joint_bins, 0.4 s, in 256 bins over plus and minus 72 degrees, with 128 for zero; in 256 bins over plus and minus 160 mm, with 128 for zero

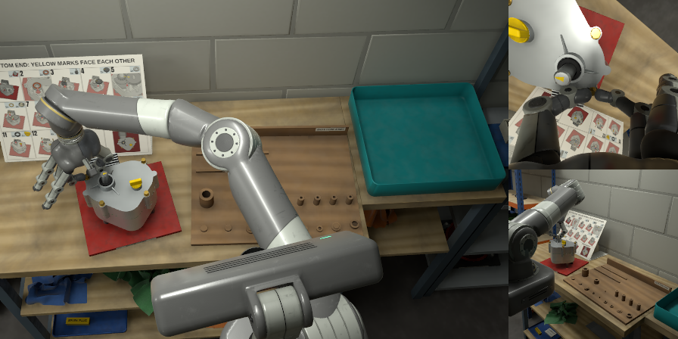R joints -10 71 64 60 -89 94 -75, 625 435 167, 0 0 -100, -34 94 0, 4, tips 0 -15 157, 30 115 165, 0 12 160, -30 115 165. Torso joints 866. Base. Camera -229 240 1441, 52 -15 -84, -21 -98 4

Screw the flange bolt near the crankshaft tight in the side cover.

128 127 127 128 129 128 142 0 128 129 128 128 122 132 128 125 127 128 122 132 128 128 128 128
